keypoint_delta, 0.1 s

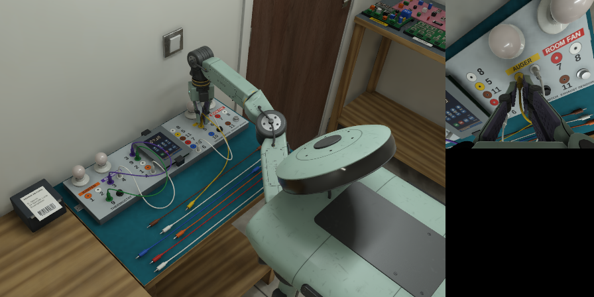R -25 1177 1349, 3 99 -10, 96 0 26, 11. Base. Camera 2112, 3 70 71, 100 -5 0

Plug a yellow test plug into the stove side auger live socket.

R500506500504500501495500499 B500500500
